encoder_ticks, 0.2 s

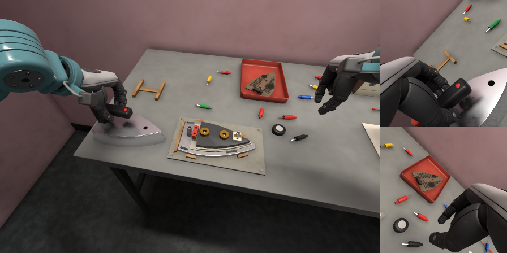R joints 148 77 -118 137 70 -84 77, 468 -323 936, 0 0 -100, 95 -30 0, 10, tips 15 29 125, 16 65 126, 6 43 74. L joints 92 47 -69 120 59 -80 50, 544 146 886, 0 0 -100, -94 35 0, 27, tips 16 -25 124, 24 -67 125, 6 -66 125. Torso joints 160. Base. Camera 212 -8 1206, 63 -7 -77, -10 -99 0
3731,2918,711,3608,2849,1092,2925,10,15,29,125,16,65,126,6,43,74,3098,2583,1264,3417,2724,1135,2614,27,16,-25,124,24,-67,125,6,-66,125,160,0,0,2048

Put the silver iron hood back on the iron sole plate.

3731,2919,711,3607,2849,1092,2925,9,15,29,125,15,65,126,7,44,74,3098,2583,1264,3417,2724,1135,2614,19,15,-29,124,24,-61,125,6,-62,125,160,0,0,2048
